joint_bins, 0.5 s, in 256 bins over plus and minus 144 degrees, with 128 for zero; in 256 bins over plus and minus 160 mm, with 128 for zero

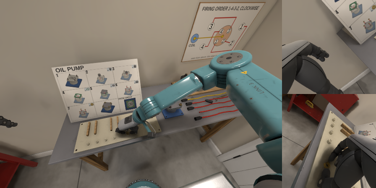R joints 104 27 -121 119 55 -29 34, 386 -6 -2, 0 0 -100, 25 97 0, 11, tips 17 28 106, 18 66 108, 7 43 74. L joints 49 111 -44 134 76 -46 40, 398 410 151, 0 0 -100, -100 0 0, 96, tips 15 12 123, 21 -106 124, 4 -106 125. Torso joints 253. Base. Head -14 44. Camera 169 -20 481, 69 -18 -70, -25 -97 0

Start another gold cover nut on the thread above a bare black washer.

128 128 128 128 128 128 128 11 128 132 128 128 123 128 128 128 128 128 128 128 128 128 128 128 255 128 128 128 128 128 128 128 128 128 128 128 128 128 128 128
